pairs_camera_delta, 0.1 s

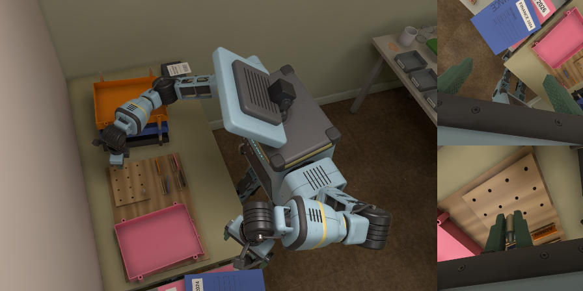R -408 79 1651, -9 55 83, -2 -83 55, 14. L 72 284 1073, -9 55 83, -78 -56 28, 110. Base. Camera 1611, 8 -55 -83

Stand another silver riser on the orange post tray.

R: position x=-15 y=-50 z=-10 rotation rx=+0.1 ry=-0.1 rz=-1.1 grip=-14 | L: position x=+0 y=+0 z=+0 | base forward=+0 left=+0 turn_left=+0.0
